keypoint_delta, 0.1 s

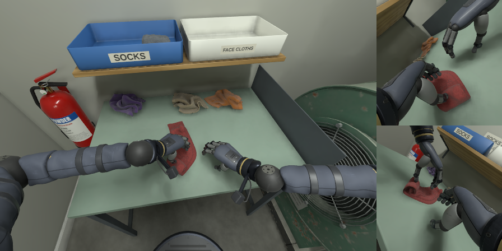R 90 541 296, -31 88 34, -60 -47 65, 56, tips 15 11 124, 21 82 125, 4 82 125, -12 83 122, -27 85 109. L -33 539 321, 12 98 15, -63 20 -75, 53, tips 15 -13 124, 21 -81 125, 4 -81 125, -13 -81 122, -28 -84 109. Base. Head 0 49. Camera 1399, 0 75 66, 100 0 0

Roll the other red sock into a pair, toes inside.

R500500500497498502503502497t500500500i500500500m500500500r500500500l500500500 L498506495493500487493505500t500501500i500499500m500500500r500500500l500500500 B500500500 E501499
